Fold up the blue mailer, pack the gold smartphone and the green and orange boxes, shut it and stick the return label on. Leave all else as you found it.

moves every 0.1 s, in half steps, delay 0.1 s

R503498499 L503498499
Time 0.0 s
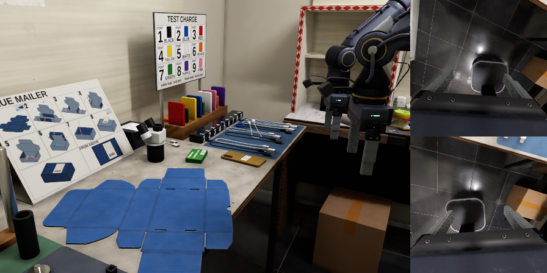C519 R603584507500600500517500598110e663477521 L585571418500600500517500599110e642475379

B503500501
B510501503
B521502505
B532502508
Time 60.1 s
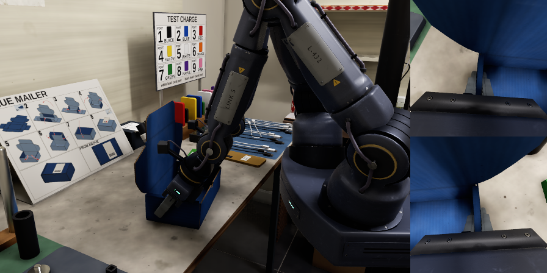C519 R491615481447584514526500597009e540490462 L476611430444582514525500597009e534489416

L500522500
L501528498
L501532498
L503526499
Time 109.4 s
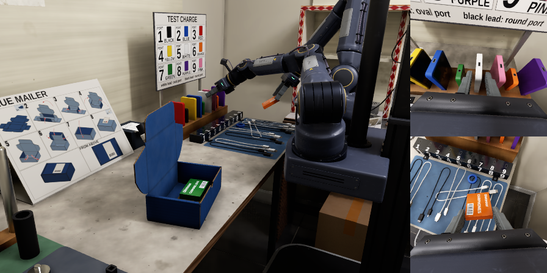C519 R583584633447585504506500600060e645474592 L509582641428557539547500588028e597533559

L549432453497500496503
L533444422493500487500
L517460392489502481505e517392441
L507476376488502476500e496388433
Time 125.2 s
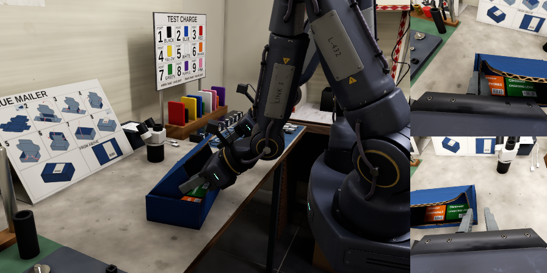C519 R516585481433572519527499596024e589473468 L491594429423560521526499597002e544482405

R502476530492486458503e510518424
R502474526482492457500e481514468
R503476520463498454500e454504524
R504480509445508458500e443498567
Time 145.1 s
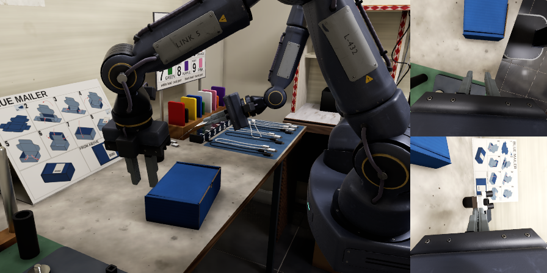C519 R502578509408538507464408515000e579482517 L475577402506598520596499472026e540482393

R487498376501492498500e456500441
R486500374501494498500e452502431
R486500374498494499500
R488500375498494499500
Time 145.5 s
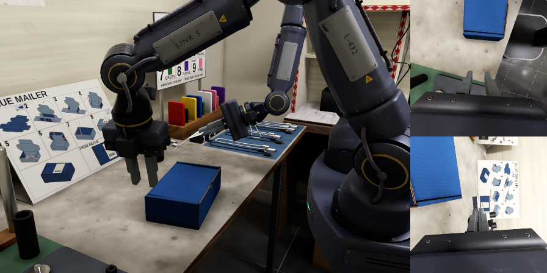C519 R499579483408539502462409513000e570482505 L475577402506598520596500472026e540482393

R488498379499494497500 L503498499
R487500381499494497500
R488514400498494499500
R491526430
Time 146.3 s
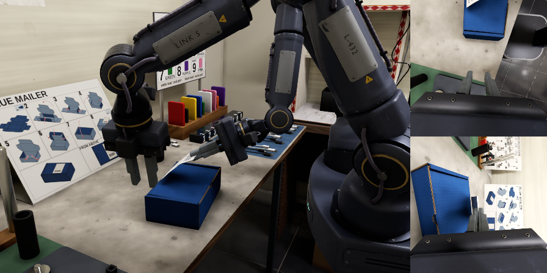C519 R495583451409540497460409511000e559486480 L475577402506598520596500472026e540482393

R502500501
hold
R502506501 L504506522496500503500
R504516502e481514502 L511518562490500506500
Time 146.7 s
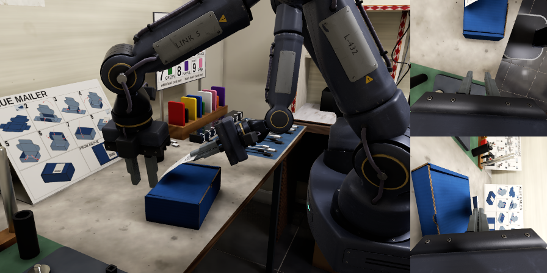C519 R495583451409541497459409511000e559487480 L475577402506598520596500472026e540482393

R505522503 L515528593485500508500
R511522501 L516530600482498509500
R514522498 L518532601482498509500e517516590
R515524497 L521530600485500508500e519520591
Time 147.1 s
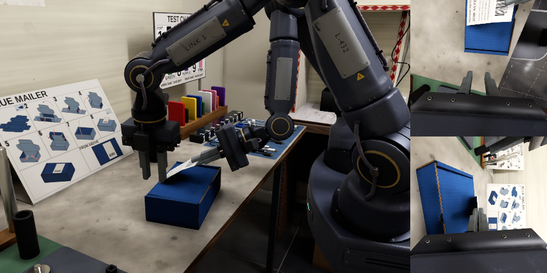C519 R496587451409540497459409511000e555490479 L477583420501600509596502473026e542482405

R515524497 L523532604488500505500e517526585
R513524497 L523534599494500504500e513528572
R511526497 L527536597496500503500
R508526497 L530536600
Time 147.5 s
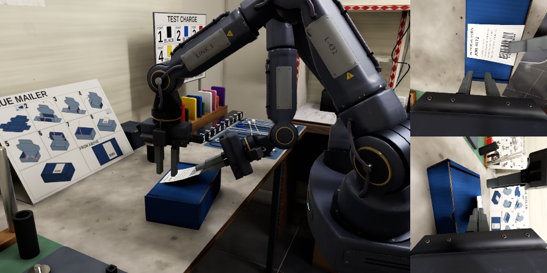C519 R499593450409540497459409511000e551494476 L481590442497600501596503473026e546487422

R507520499 L525534578
L514532539
L505530507
L502530496
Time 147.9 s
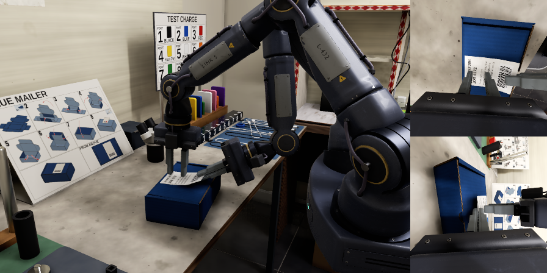C519 R500596450409540497459409511000e548498474 L485598455497600501596503473026e547493432

R501498498500500500513 L504524497
R501496498
hold
hold
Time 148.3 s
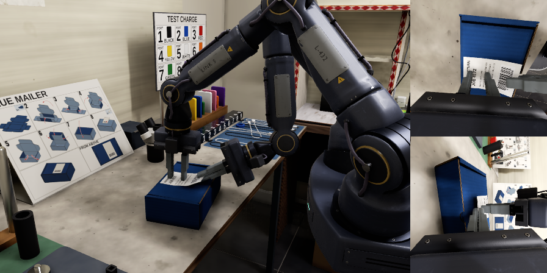C519 R500597450409541497458410511000e548498474 L485600455497600501596503473026e546494432

hold
hold
L501510498
hold
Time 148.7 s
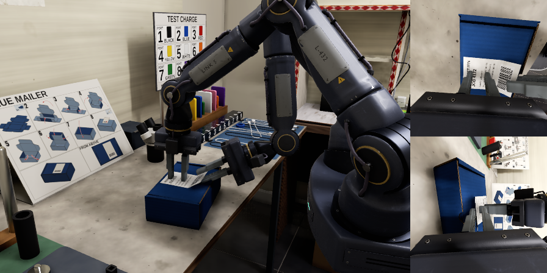C519 R500596450409540497459409511013e548498474 L486600455497600501596504473025e546494432

hold
R526488502
R550476508501500498500
R557468529499504493500
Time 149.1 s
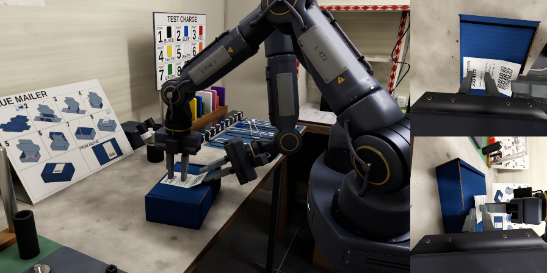C519 R503595450409541497459409511013e549497474 L485600455497600501596504473025e546494432

R545470557497506485500
R528472586495510475500e573434603
R515476607493512470500 L504508497
R511476615494514468500 L509494496
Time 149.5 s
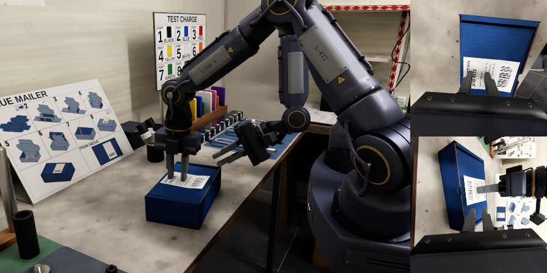C519 R511590461413550500451414515013e559486485 L485600455497600501596504473025e545494432

R512476612494512468500 L520480492e521486498
R513474610495512466500 L538478488
R514476604494512468500 L553486484
R509484561494508481500 L554498483
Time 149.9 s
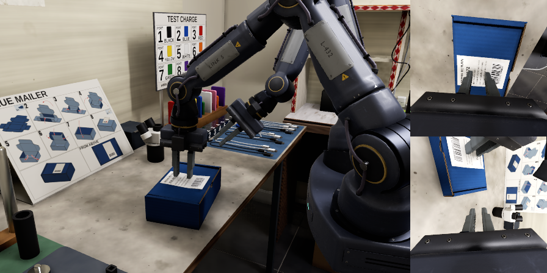C519 R513584488430571505432431525013e585475504 L491598453497600501596503473026e550491431

L546506485
R500500500501500498500 L530518490
L514526494
L505520496
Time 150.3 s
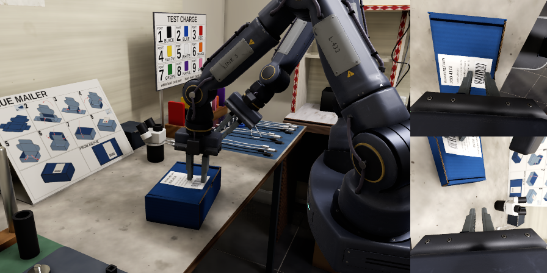C519 R514583494434575505429436527013e593473505 L499600451497600501596503473026e554487430

hold
hold
R501500498500500500509 L500468496
R501500498500500500519 L498430490500500500510e528472476
L488418467e526466462
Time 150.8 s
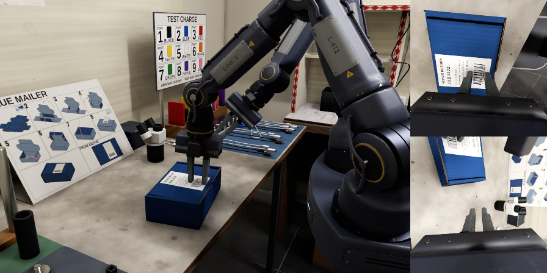C519 R513583494434575505429436527013e592473505 L499599451497600501596503473026e554487429

R504498497500500500528 L481434441500500500521
R501498498 L473450421
R501498498500500500512 L471460416498500499514
L471462411
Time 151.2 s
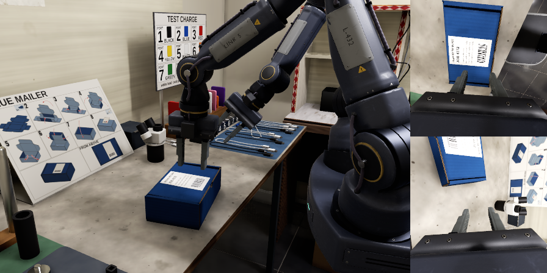C519 R514583493434575505428436527041e592473505 L495585440496600501596504473047e558480419

R503498499502500501509 L472462414500500500512e492484453
L471462411e493486456
R501500498500500500500 L474466419
L483480449
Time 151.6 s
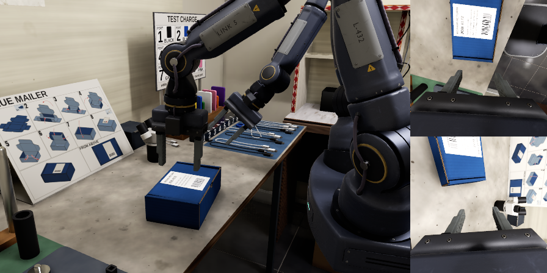C519 R514583493434575506429435527060e592473505 L489577422497600501596504473070e556477408

hold
R502498501 L501498498
hold
hold
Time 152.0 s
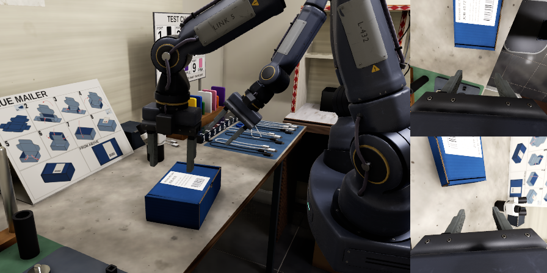C519 R513583493434575505429436527060e592473505 L486574415497600501596503473070e555476405

hold
hold
hold
hold
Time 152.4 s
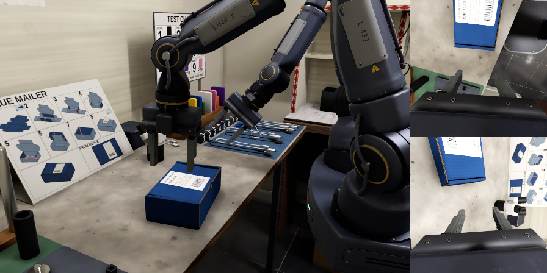C519 R513583493434575505429436527060e592473505 L486574415497600501596503473070e555476405

hold
hold
hold
hold
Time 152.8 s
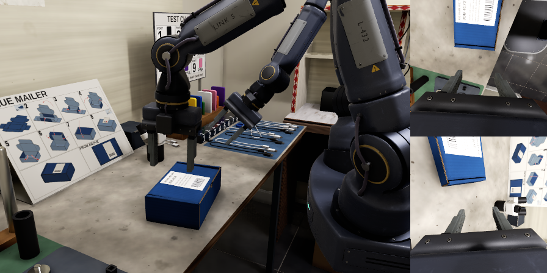C519 R513583493434575505429436527060e592473505 L486574415497600501596503473070e555476405

done
